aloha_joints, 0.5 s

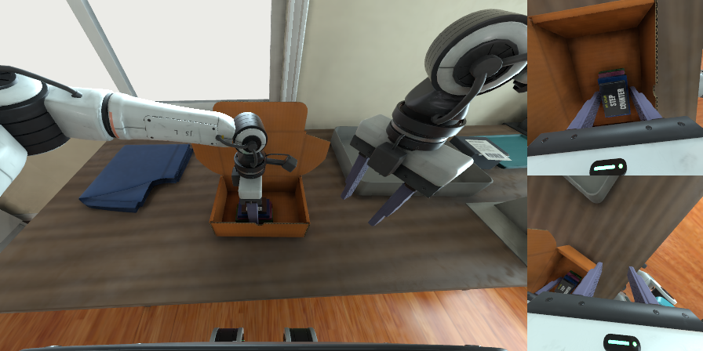R joints 139 47 -125 125 -62 76 -55, 349 -199 974, 1 0 -100, -87 -50 0, 60. L joints 99 15 -108 96 -82 73 -13, 430 27 832, 0 0 -100, -100 1 0, 69. Torso joints 308. Base. Head 0 47. Camera 150 0 1276, 68 0 -73, 0 -100 0
[1.726, 0.268, -1.889, 1.672, -1.440, 1.282, -0.221, 0.54, 2.426, 0.820, -2.181, 2.182, -1.076, 1.333, -0.965, 0.47, 0.308, 0.000, 0.000, 0.000, -0.001, 0.820]

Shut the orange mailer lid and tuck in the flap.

[1.925, 0.373, -1.754, 1.690, -1.247, 1.482, -0.307, 0.56, 2.424, 0.786, -2.171, 2.129, -1.052, 1.343, -0.927, 0.50, 0.309, 0.000, 0.000, 0.000, -0.004, 0.817]
